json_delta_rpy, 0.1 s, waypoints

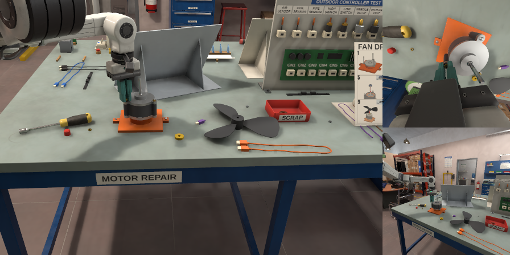R 774 13 990, -1 -1 -100, 65 -76 0, 9. Base. Camera -211 -298 1479, 86 8 -51, 11 -99 4

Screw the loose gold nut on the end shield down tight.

{"arm": {"position": {"x": 2.1, "y": 0.1, "z": 0.3}, "rotation": {"roll": 0.2, "pitch": -0.6, "yaw": -27.5}, "grip": 0.00}, "base": {"forward": -0.1, "left": 0.0, "turn_left": 0.0}}
